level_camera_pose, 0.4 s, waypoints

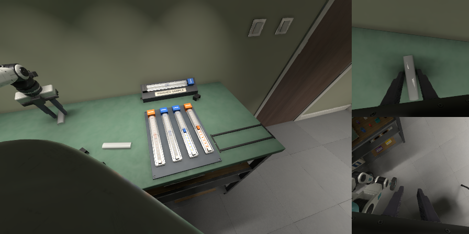R 441 345 -117, 0 100 0, 91 0 -43, 38. L -634 476 484, -9 98 15, 86 0 51, 38. Base. Head 30 46. Camera 498, 0 72 70, 100 0 0
R610586221500600500591500457038 L342619371491598515586500551038 B500500500 E500500

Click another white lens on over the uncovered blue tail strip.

L341619371491598515586500551000
